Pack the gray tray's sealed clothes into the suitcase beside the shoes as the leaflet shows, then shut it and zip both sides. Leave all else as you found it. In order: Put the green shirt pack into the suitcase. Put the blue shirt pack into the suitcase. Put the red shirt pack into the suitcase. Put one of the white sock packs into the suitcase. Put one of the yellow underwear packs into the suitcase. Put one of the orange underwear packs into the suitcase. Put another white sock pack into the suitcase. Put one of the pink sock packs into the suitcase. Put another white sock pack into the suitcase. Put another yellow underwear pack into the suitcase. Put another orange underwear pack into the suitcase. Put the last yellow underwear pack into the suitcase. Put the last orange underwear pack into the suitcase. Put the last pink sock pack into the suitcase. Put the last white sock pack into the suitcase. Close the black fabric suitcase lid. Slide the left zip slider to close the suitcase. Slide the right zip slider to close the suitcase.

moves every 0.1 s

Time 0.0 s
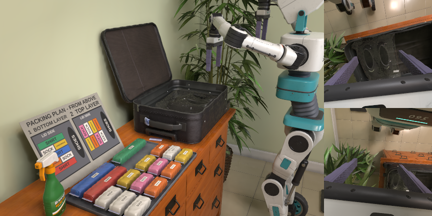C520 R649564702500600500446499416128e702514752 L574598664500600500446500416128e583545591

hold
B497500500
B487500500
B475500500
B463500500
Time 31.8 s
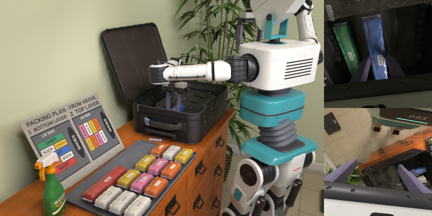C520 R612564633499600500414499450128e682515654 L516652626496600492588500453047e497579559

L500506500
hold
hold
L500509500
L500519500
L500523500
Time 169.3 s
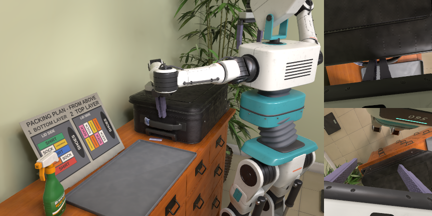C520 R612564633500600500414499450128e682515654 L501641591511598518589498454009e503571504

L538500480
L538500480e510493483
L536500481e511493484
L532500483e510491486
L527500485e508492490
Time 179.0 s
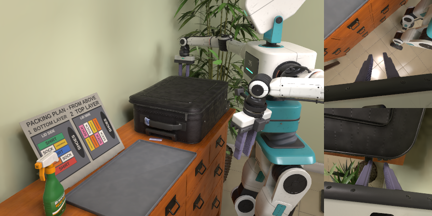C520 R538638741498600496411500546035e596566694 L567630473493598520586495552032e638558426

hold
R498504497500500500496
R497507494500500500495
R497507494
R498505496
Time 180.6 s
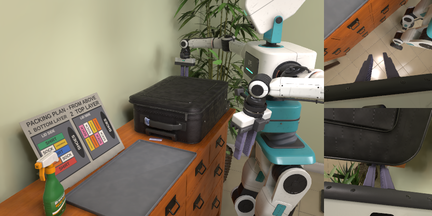C520 R540641737498600496411500546013e601567695 L567630473493598520586495552032e638558426

R524500487499500500500
R530500484
R534500482
R537500481
R538500481
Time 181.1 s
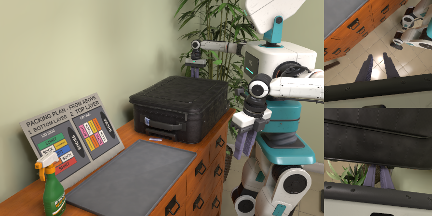C520 R557641728497600496411499546013e624576697 L567630473493598520586495552032e638558426

R537500481
R537500481
R538500481e534519489
R538500481
R537500481e535507486
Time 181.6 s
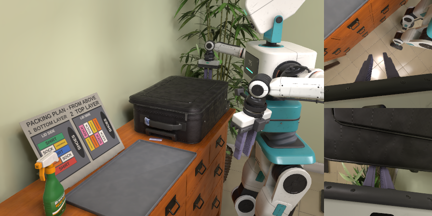C520 R577641717498600496411500546013e645587691 L567630473493598520586495552032e638558426

R537500481e537497485
R536500481e537495483
R533500483e533492483
R527500486e527490485
R521500490
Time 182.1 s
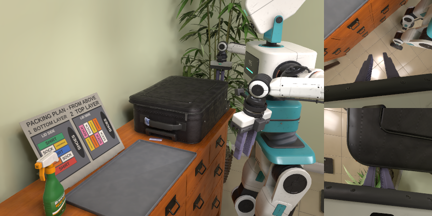C520 R594641708497600496411499546013e663584682 L567630473493598520586495552032e638558426

R514500493
R508500496
R504500498
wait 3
R502500499
R501500500499500499519
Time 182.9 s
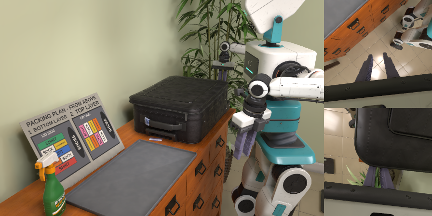C520 R596641707497600496411499547013e667583680 L567630473493598520586495552032e638558426

R500500500
hold
R501500500500500500500
hold
hold
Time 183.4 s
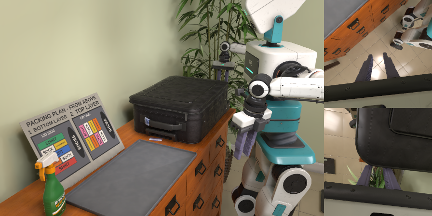C520 R597641707498600496412500547032e667583680 L567630473493598520586495552032e638558426

R499498501
R501485505503500498500e499487503
R503470508507500496500e500471504
R503457506511500494500e498459504 Le501498500
R501450500513500493500e494455504
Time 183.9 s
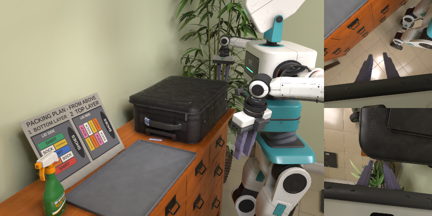C520 R598629710503600506412500547032e666572682 L567630473493598520586495552032e638557426

R494453487511500494500e491456503
R487460476507500496500e487459503
R485471472503500498500e487466502
R486482474e489473500
R492492484e494484499
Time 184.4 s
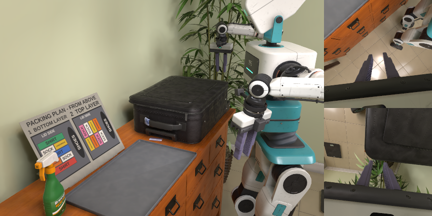C520 R593610700510598518412500547032e660552683 L567630473493598520586495552032e638558426

R497498494
hold
hold
hold
hold
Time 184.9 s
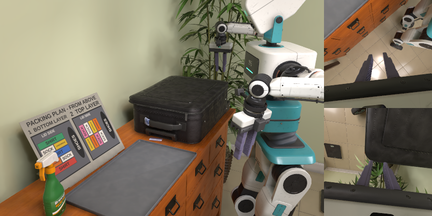C520 R591609697509598517412500547032e659551683 L567630473493598520586495552032e638558426

hold
hold
hold
hold
hold
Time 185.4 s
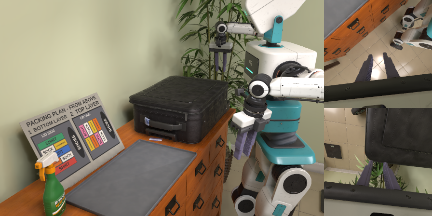C520 R591609697509598517412500547032e659551683 L567630473493598520586495552032e638558426

done
